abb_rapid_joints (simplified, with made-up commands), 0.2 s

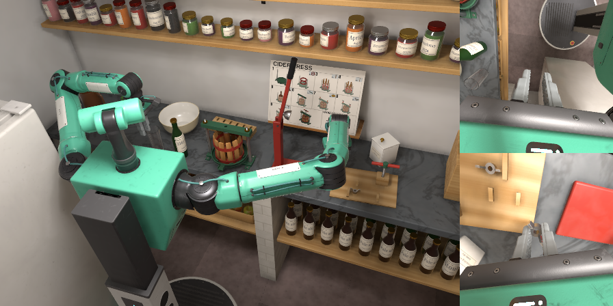R joints 102 68 -117 75 -81 75 -15, 601 -605 116, 2 1 -100, -33 94 0, 17. L joints 115 35 -72 130 127 -99 4, 317 100 400, 0 -2 -100, -99 14 0, 21. Torso joints 707. Base. Camera -681 -702 1341, 67 31 -67, 32 -94 -11
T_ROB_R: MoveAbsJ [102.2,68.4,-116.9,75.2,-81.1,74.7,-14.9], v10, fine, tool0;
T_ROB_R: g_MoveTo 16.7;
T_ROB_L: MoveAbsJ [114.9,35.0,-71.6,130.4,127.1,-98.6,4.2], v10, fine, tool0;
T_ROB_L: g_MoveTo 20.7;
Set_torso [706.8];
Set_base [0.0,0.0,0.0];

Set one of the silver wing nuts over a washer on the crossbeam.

T_ROB_R: MoveAbsJ [109.2,75.0,-116.2,86.4,-83.3,80.7,-18.2], v400, fine, tool0;
T_ROB_R: g_MoveTo 0.1;
T_ROB_L: MoveAbsJ [114.9,35.0,-71.5,130.3,127.1,-98.7,4.1], v10, fine, tool0;
Set_base [0.0,-0.1,0.0];
